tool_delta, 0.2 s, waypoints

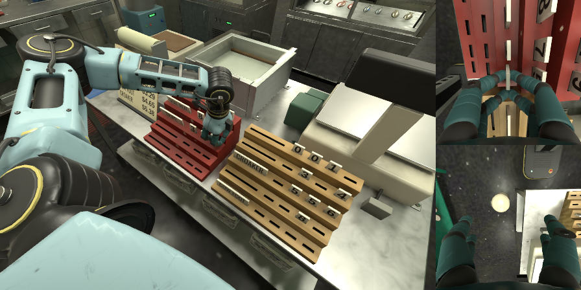R 533 258 -93, 0 100 0, -78 0 63, 112, tips 19 -66 131, 19 66 131, -19 66 131, -19 -66 131. L -4 479 428, -3 99 16, 63 -10 77, 0, tips 19 7 130, 19 -9 131, -19 -6 130, -19 5 130. Base. Head 39 50. Camera 598, 0 77 64, 100 0 0

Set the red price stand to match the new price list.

R500500500 L500499506500492500499t500489495i500518491m500516491r500484492 B500500500
